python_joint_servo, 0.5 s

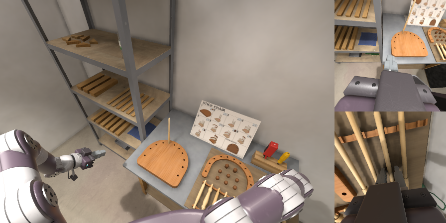R joints 78 89 21 37 -15 30 -20, 140 -682 811, -11 -11 -99, -70 -70 16, 25. L joints 28 44 27 92 -93 -54 18, 511 222 1074, 50 -65 -57, -81 -59 -3, 0. Torso joints 896. Base. Camera 23 -20 1777, 71 -16 -69, -22 -98 0
right.servo_j([1.354, 1.546, 0.362, 0.638, -0.259, 0.519, -0.352])
right.gripper.move(0.025)
left.servo_j([0.489, 0.766, 0.476, 1.605, -1.619, -0.943, 0.323])
left.gripper.move(0.000)
torso.move(0.896)
base.move(0.000, 0.000, 0.000)

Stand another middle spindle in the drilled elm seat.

right.servo_j([1.353, 1.548, 0.361, 0.636, -0.260, 0.521, -0.349])
right.gripper.move(0.000)
